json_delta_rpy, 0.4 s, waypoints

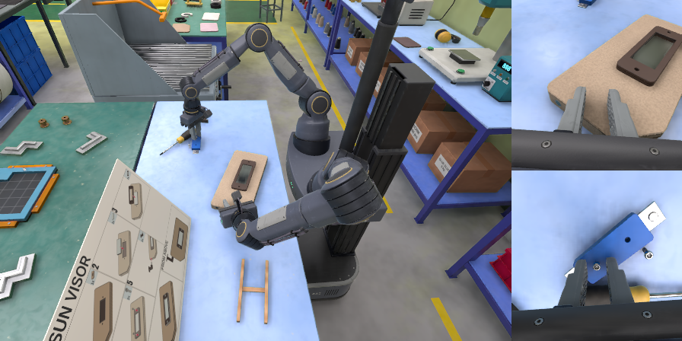R 559 -203 29, 0 0 -100, 59 81 0, 21. L 420 183 36, 25 -87 -42, -96 -28 0, 24. Camera 415 802 787, -9 -71 -70, -100 9 4

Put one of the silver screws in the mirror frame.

{"right": {"position": {"x": -0.2, "y": -0.4, "z": 0.3}, "rotation": {"roll": 0.0, "pitch": 0.1, "yaw": 0.0}, "grip": 0.03}, "left": {"position": {"x": -0.5, "y": 0.2, "z": -1.9}, "rotation": {"roll": 0.4, "pitch": 0.3, "yaw": 0.0}}}
